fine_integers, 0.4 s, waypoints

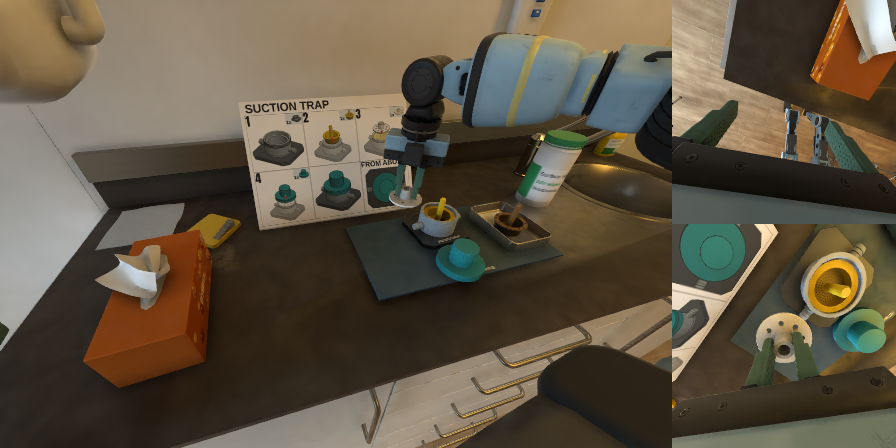R 575 -362 1026, 1 0 -100, -70 -72 -1, 23. L 418 253 1102, 0 0 -100, 0 -100 0, 110. Base. Camera 199 -34 1307, 72 -31 -62, -40 -92 0
57471,-36166,102567,-29049,11790,-78,2279,41825,25316,110156,31410,2,-2,11000,0,0,0

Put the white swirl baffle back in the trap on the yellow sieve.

54679,-44650,102809,-29069,11811,-46,1377,41816,25282,110169,31415,3,0,11000,2,8,0
